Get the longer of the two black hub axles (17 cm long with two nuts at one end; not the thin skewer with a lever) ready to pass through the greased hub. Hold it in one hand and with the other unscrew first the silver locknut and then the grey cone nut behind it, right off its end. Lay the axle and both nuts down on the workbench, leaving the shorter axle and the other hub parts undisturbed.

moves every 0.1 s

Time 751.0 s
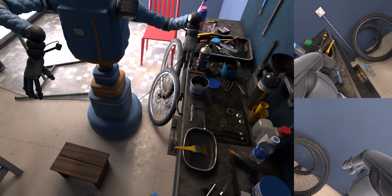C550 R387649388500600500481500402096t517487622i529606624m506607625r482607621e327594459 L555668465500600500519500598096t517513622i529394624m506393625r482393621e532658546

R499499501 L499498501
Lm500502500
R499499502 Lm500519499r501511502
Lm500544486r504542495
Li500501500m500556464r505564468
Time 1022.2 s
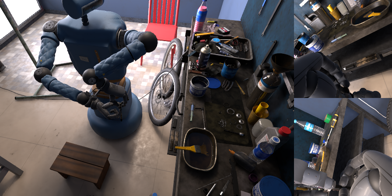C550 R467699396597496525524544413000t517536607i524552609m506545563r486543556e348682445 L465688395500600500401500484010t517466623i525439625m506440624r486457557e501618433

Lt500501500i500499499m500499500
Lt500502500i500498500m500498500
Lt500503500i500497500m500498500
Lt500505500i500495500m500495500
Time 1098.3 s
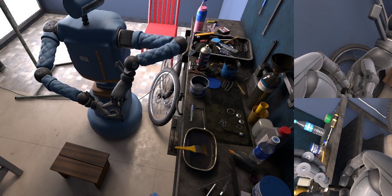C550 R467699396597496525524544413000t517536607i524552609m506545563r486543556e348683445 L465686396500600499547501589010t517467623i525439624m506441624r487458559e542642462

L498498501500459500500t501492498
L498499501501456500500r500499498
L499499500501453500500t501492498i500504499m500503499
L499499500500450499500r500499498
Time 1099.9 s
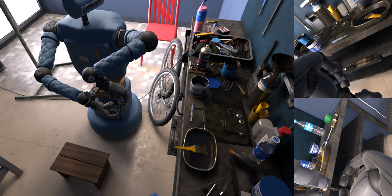C550 R467699396597496525524544413000t517536608i524552609m506545563r486543556e348683445 L465686396500600499401500484010t517466624i525439625m506440624r487459560e501618434

Lt500498499
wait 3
Lt500499500i500501500m500501500
L500498501501500500500t500499500i500501500m500501500
Lt500501500i500499500m500499500
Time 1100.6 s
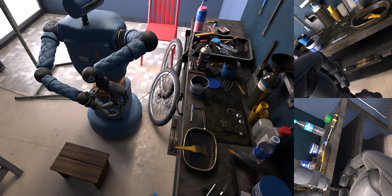C550 R467699396597496525524544413000t517536608i524552609m506545563r486543556e348683445 L465686396500600500401500484011t517466623i525438625m506440624r487459560e501618434

L499499501500504500500t500502500i500498500m500498500
L499499502499523500500t500503500i500497500m500497500
L499498502500543500500t500503500i500497500m500497500e519498511
L499498502500552500500t500505500i500496500m500495500r500501502
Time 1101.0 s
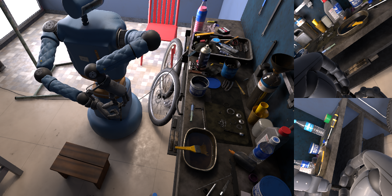C550 R467699396597496525524544413000t517536608i524552609m506545563r486543556e348683445 L465686396500600500402500518016t517469624i525435625m506437624r487459560e506617436

L499498502500554500500r500501504e535506519
L499498502500554500500i500499500m500496500r500501505
L499498502500554500500e546528523
L499499502500553501500m500499500r500500502
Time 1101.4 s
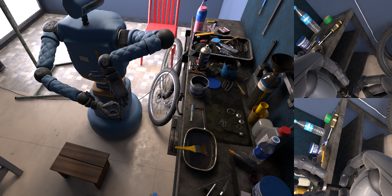C550 R467699396597496525524544413000t518536608i524552609m506545563r486543556e348683445 L465686396500600501447500585023t517473623i525433625m506433624r487460565e524624446

L500499502500551500500r500500501
L500498502499548500500r500500501
L500498502500545500500e525527524
L500499502500542500500
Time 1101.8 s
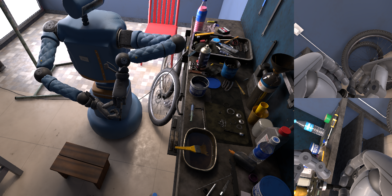C550 R467699396597496525524544413000t518536608i524552609m506545563r486543556e348683445 L465686396500600500519499598024t517473623i525433625m506432624r487460566e539638458

L500499501500540501500
L501499501500538501500
L501498501500537500500
L500499501500538499500
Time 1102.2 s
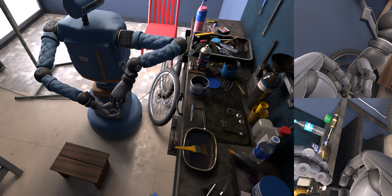C550 R467699396597496525524544413000t518536608i524552609m506545563r486543556e348683445 L465686396500600501570500571024t517473623i525433625m506432624r487460567e542644462

L500498501499539500500e494505486
L500498501499541500500e492507481
L500499502500544500500
L500499501500547500500
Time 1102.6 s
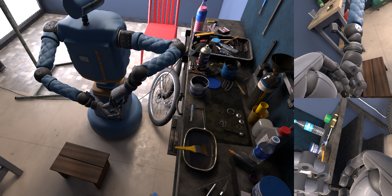C550 R467699396597496525524544413000t518536608i524552609m506545563r486543556e348682445 L466686396500600500597500525024t517473623i525433625m506432624r487460567e539645455

L500499501499550500500
L499499501499553500500
L499499501500554500500
L499499501500554499500e459495463
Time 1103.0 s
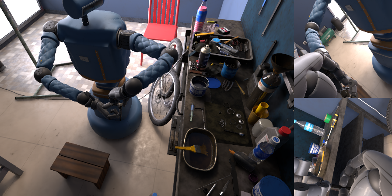C550 R467699396597496524524544413000t518536608i524552609m506545563r486543556e348682445 L466686396499600500581501441024t517473623i525433625m506432624r487460567e526645440

L499498500499555499500
L499498501499553499500e462496474
L500499501500547499500e467490481
L500498500499543499500e470475488
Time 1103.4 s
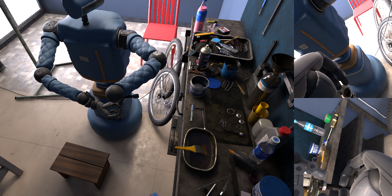C550 R467699396597496525524544413000t518536608i524552609m506545563r486543556e348682445 L466686396499600501524501403024t517473623i525433625m506432624r487460567e511642430

L499498501499546499500e470462494
L499498501499550500500e471464498
L499498501500537500500e481478500
L500499501500515500500
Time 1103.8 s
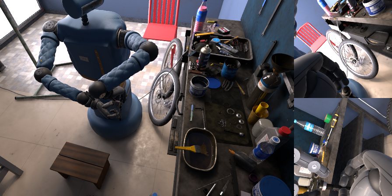C550 R466699396597496525524544413000t518536608i524552609m506545563r486543556e348683445 L466686396500600500456500410024t517473623i525433625m506432624r487460567e501628429

L500499501500503500500
hold
hold
hold
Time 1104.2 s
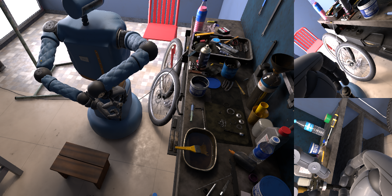C550 R467699396597496525524544413000t518536608i524552609m506545563r486543556e348682445 L466686395500600501450500413024t517473623i525433625m506432624r487460567e501627429

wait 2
L498498501
hold
L499499502
hold
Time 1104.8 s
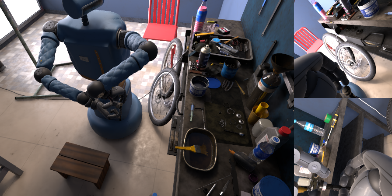C550 R467699396597496525524544413000t518536608i524552609m506545563r486543556e348682445 L465686395500600501450500413024t517473623i525433625m506432624r487460567e501627429

Lt500497500i500505500m500503500
L499498502499500500500t500496500i499506500m500504500
Lt500496500m500504500
Lt500496500i500504499m500504500
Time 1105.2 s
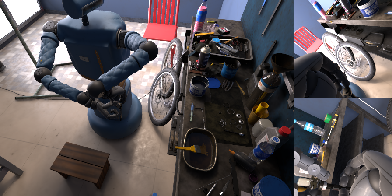C550 R467699396597496525524544413000t518536608i524552609m506545563r486543556e348682445 L465686396500600500450500413017t517470623i525438625m506436624r487460567e501627429

L500498501500493499500t500499500m500501500
L500498501500472500500t500492498i499506498m500503499r500500498e503503500
L500499502499454500500t501486495i499509497m500505497r500500497
L501499502499447500500t502484494i499509497m500506497e519504508
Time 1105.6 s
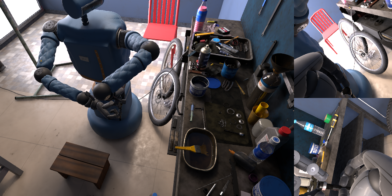C550 R467699396597496525524544413000t518536608i524552609m506545563r486543556e348683445 L466686396500600499487499401011t516467623i525440624m506439623r487460565e505628430

L500499503500446501500t503485495i499511497m500506498r500500497e527510510
L499498503500446501500t503486495i499512496r500500497e535516515
L500498503500446500500t503487496e539519520
L500498502500446500500i499511497r500500497
